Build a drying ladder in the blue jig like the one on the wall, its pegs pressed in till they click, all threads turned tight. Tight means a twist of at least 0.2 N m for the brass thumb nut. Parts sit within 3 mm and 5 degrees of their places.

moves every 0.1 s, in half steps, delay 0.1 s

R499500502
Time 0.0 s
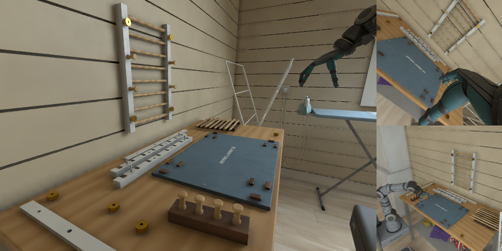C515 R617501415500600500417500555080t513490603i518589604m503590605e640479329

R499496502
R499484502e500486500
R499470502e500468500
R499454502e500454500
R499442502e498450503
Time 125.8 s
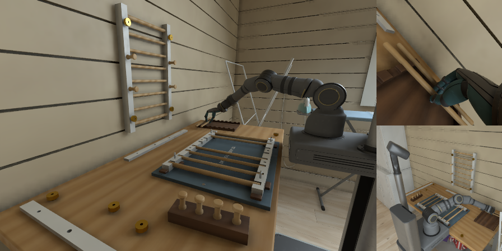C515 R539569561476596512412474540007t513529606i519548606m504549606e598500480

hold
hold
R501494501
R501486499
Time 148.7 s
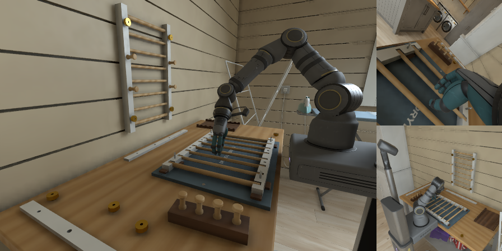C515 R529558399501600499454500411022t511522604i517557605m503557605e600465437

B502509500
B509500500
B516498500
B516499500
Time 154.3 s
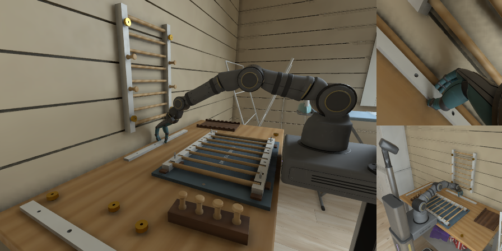C515 R471571468500600500412500547023t514520606i519556606m503556606e560497423

Ri499487495m500492496
Rm501493495
hold
hold
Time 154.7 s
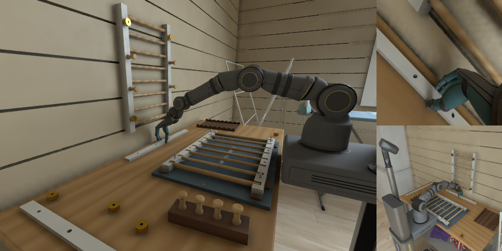C515 R471572468500600500412500547023t514517606i518552605m503553604e560497423

hold
R501496501
R503488500
R513472495
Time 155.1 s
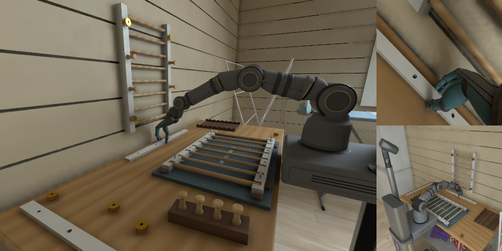C515 R471571468500600500412500547023t514516606i518552604m503552603e560497423

R526454486
R553438473
R572434461
R572442461
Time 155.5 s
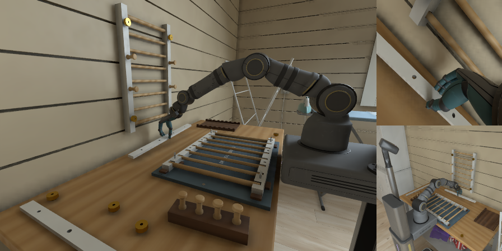C515 R477563465499600500412499547023t514516606i518552604m503552603e563486421

R556458470
R532478483
R514490494
hold
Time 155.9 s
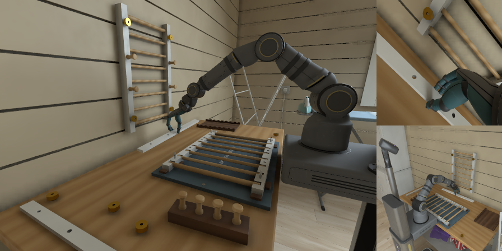C515 R486556459499600500412499547023t514516606i518552604m503552603e571472417

hold
hold
B498504500
B493514500
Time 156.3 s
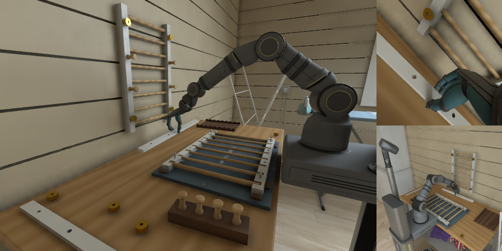C515 R487556459500600500412500547023t514516606i518552604m503552603e571471416

B487525500
B485528501
B489521501
B496511500
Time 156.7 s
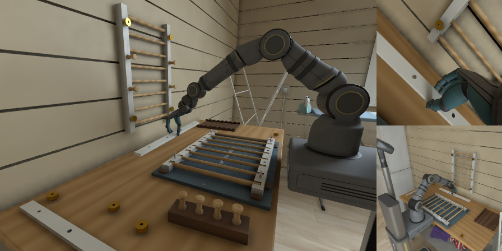C515 R486556448500600500411500546023t514516606i518552604m503552603e571471407

B500512500
B501523500
B500538500
R497498492501500499500 B500550500
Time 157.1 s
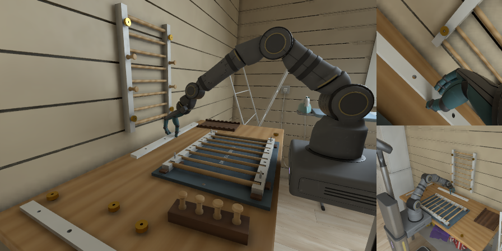C515 R483556443500600500412500547023t514516606i518552604m503552603e569471401

B500558501
B500563501
B500564500
B500562500
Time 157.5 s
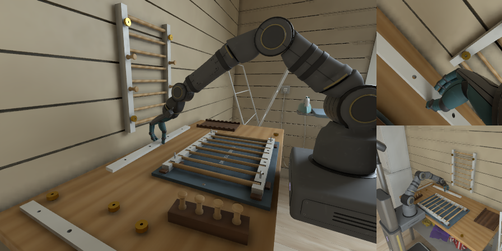C515 R472556420500600500411500546023t514516606i518552604m503552603e558472380

B500557500
B500550501
B500539500
B500525500
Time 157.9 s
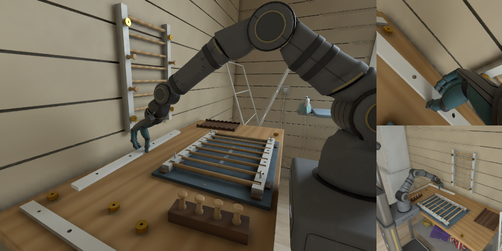C515 R461556399500600500411500546023t514516606i518552604m503552603e547472358

B500511500
hold
hold
hold
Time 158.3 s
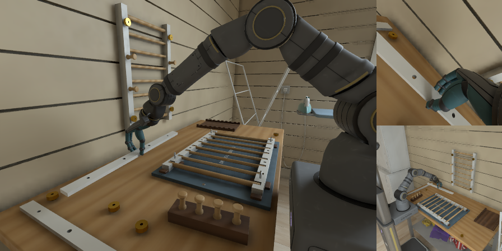C515 R459556396500600500411500546023t514516606i518552604m503552603e544472353

hold
hold
hold
R503494503
R507490507
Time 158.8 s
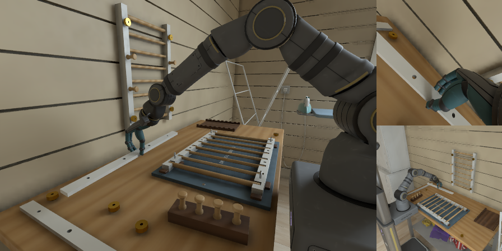C515 R459556395500600500411500546023t514516606i518552604m503552603e544472353

R519486518
R535486533
R557486554499500499500
R577488570496500496500
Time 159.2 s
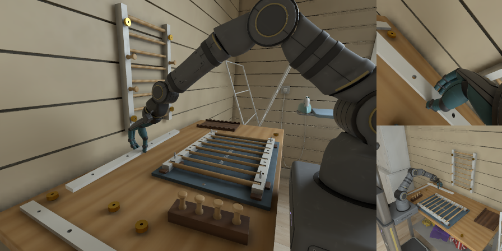C515 R462554398500600500411500546023t514516606i518552604m503552603e546470354

R592492584494500495500
R596494591493500496500
R597496592493500496500
R597498592494500495500
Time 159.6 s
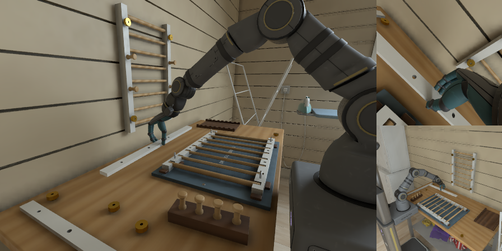C515 R477553412503600497412504546023t514516606i518552604m503552603e555466364

R599500591494500495500
R597502592494502495500
R597506592494502495500
R592510587494500495500
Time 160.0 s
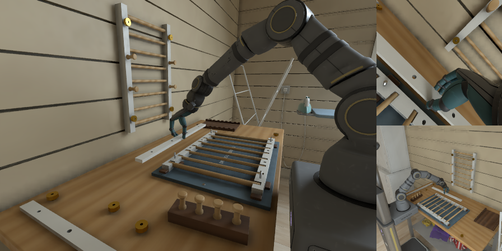C515 R498553432506600493412509547023t514516606i518552604m503552603e566467375

R573516566
R549518544499500499500
R523512522
hold
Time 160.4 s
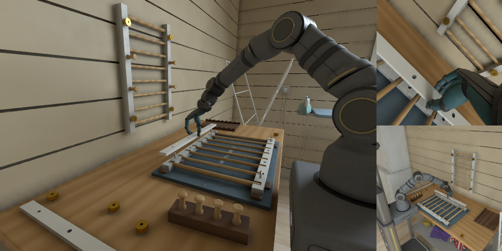C515 R510556443508599491412511546023t514516606i518552604m503552603e570470381

hold
R500500500
hold
hold
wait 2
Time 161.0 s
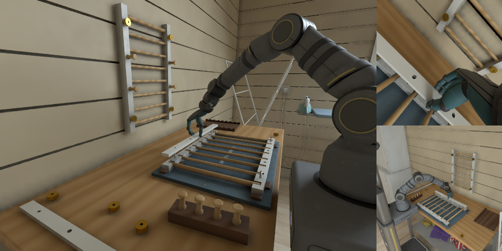C515 R511556444508599491412511547023t514516606i518552604m503552603e570470381

hold
hold
R499498499
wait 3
R500500500
R499502499
R499504499501500499500
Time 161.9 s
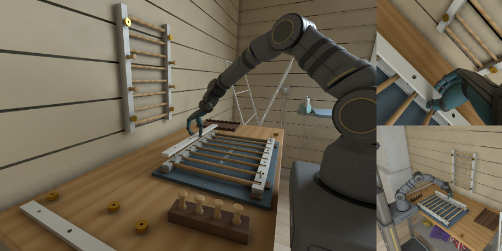C515 R511556443508599491412511547023t514516606i518552604m503552603e570470381

R499506499
R499508499
R499512501
R499512501
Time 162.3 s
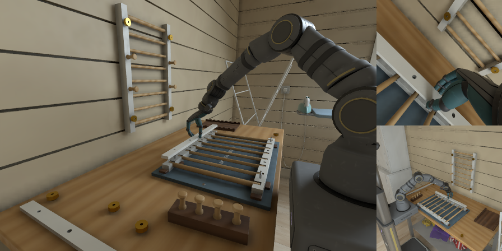C515 R510558443509599492412512547023t514516606i518552604m503552603e570470381

R500512500
R500512500
R500514500
R500512500
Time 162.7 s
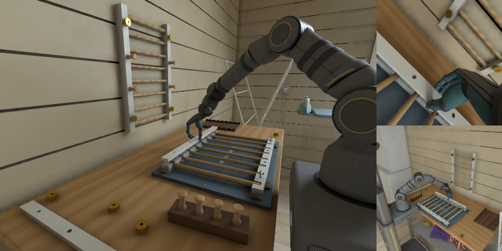C515 R510561443509599492412512547023t514516606i518551604m503552603e569472382

R500512500
R500512500
R500512500
R500508500
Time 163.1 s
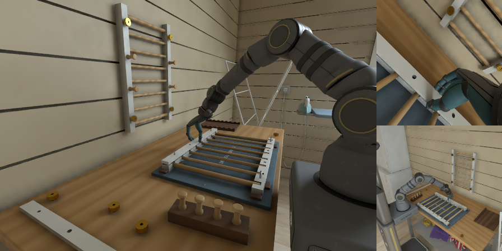C515 R510563443509599492412511547023t514516606i518551604m503552603e569473383

R500504500
R500502500
hold
hold
hold
hold
R500500500
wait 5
Rt500506499i500503500m500502500
Rt497484498i500514499m500514499
Rt497483497i499511498m501512497
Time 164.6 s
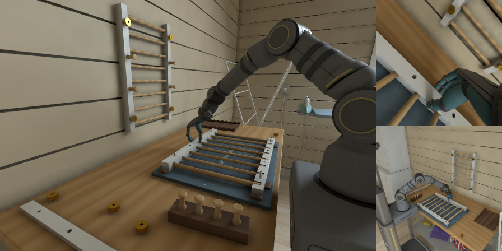C515 R510563443509599492412512547025t513516606i518553604m503553603e569473383

Rt498484498i499512498m501513498
Rt499495499i500509500m500508501
Rt500506500i500505502m499504503
Rt501510500i500501502m499500503
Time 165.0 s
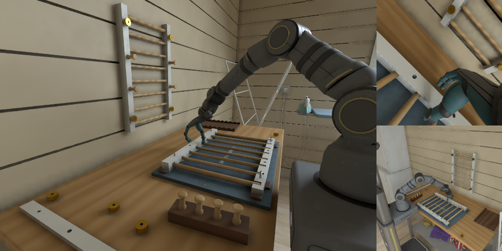C515 R510564443509599492412512547055t511501604i518568603m504568602e569473383

Rt501509501i500498502m500498503
Rt501506500
hold
Rt500502500
